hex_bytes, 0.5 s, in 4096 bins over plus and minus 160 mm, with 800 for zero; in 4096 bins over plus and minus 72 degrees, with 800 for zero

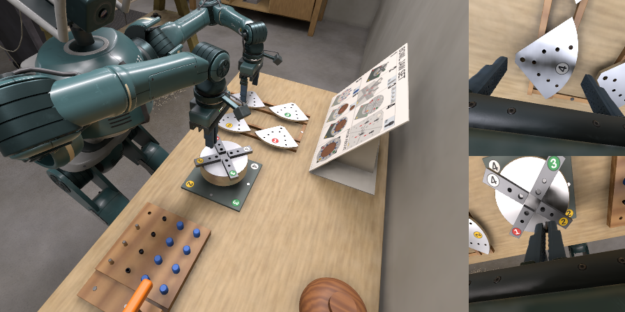R -36 463 463, -1 100 -1, -41 -1 -91, 6. L 83 559 832, 1 100 1, -40 1 -92, 110. Base. Camera 617, 4 75 67, 100 -5 0

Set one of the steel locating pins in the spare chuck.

8936B48BC800800800FFF800800800800800800000800800800
